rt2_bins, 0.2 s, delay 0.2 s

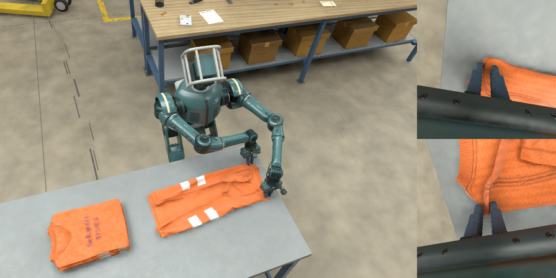R 379 212 818, 22 6 -97, 1 -100 -6, 15. L 614 203 817, 5 -1 -100, 2 -100 1, 15. Base. Camera 1307 -610 2407, -57 31 -76, 39 92 9

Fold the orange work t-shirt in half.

0 128 128 128 128 128 128 237 128 128 128 128 128 128 237 128 128 128
